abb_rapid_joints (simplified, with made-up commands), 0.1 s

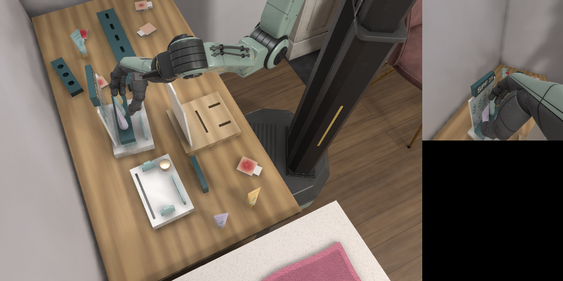R joints -52 13 116 -44 -104 94, 518 312 233, 39 31 -86, 61 -79 -1, 53, tips 20 20 149, 31 92 150, 8 92 150, -13 48 80. Torso joints 717. Base. Camera 249 795 934, 5 -48 -88, -100 -10 0
MoveAbsJ [-51.6,12.6,115.7,-43.9,-103.8,94.0], v10, fine, tool0;
g_MoveTo 53.1;
Set_thumb [19.8,20.0,148.8];
Set_index [31.1,92.1,149.8];
Set_middle [8.2,92.4,149.7];
Set_ring [-13.3,48.4,79.6];
Set_torso [716.5];
Set_base [0.0,0.0,0.0];

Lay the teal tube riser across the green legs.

MoveAbsJ [-42.0,9.2,121.2,-36.6,-99.4,80.2], v400, fine, tool0;
g_MoveTo 53.4;
Set_thumb [19.9,20.1,148.8];
Set_index [31.1,92.2,149.8];
Set_ring [-13.3,48.4,79.7];
Set_base [-0.2,0.0,0.0];
